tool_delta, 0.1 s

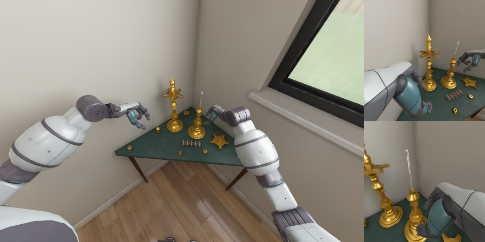R 157 603 558, -50 85 14, 25 -1 97, 29, tips 22 24 153, 22 92 155, 9 54 93. L -196 512 453, 47 88 -8, -18 1 -98, 26, tips 22 -26 153, 22 -90 155, 9 -55 92. Base. Head 6 48. Camera 805, 0 74 67, 100 0 0

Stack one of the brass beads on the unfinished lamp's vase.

R462469520504502495496t500502500i500497500m500500500 L500500500500500500499t500500500i500500500m500500500 B500500500 E500500
